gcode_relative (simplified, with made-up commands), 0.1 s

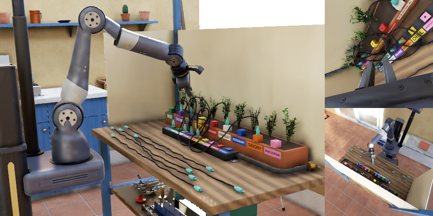R 583 -15 249, 53 42 -74, -37 -67 -64, 20. Base. Camera -290 -1504 505, 44 88 -19, 89 -45 -4

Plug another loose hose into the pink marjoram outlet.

G91 G1 X-5.4 Y23.6 Z-3.6 A2.4 B2.8 C-1.2 S20.2
